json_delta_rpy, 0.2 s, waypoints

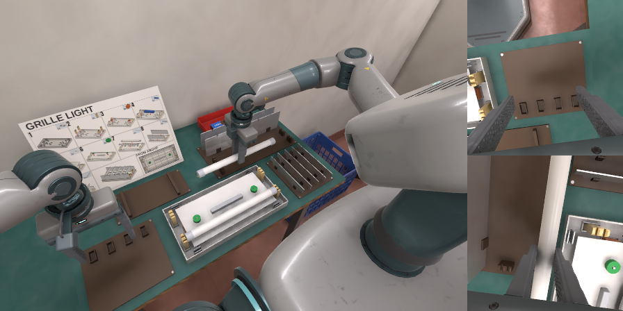R 552 -117 77, 1 -1 -100, -100 -3 -1, 25. L 395 345 166, 0 0 -100, -3 100 0, 100. Base. Camera 54 221 734, 57 -37 -73, -51 -86 3

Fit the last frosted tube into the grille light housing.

{"right": {"position": {"x": -34.0, "y": 47.8, "z": 2.2}, "rotation": {"roll": 0.2, "pitch": 0.2, "yaw": 0.1}, "grip": 0.16}, "left": {"position": {"x": 0.0, "y": 0.0, "z": -0.1}}, "base": {"forward": 0.1, "left": 0.1, "turn_left": 0.0}}
